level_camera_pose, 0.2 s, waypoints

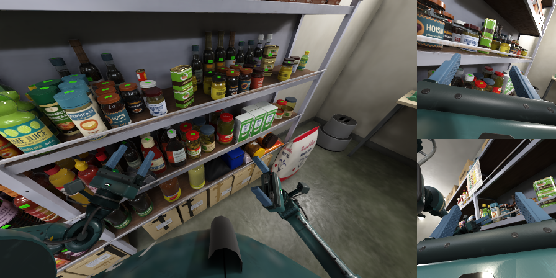R 141 347 239, -64 -75 18, 25 1 97, 100. L -218 308 288, 27 -27 92, 96 -2 -29, 90. Base. Head 5 41. Camera 1407, 0 66 75, 100 0 0
R535587310436425518525501597100 L445577322527473592596498471090 B500500500 E500500

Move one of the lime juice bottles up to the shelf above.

R535587310436425518526501597100 L446577322528472592595499470090 B550462636
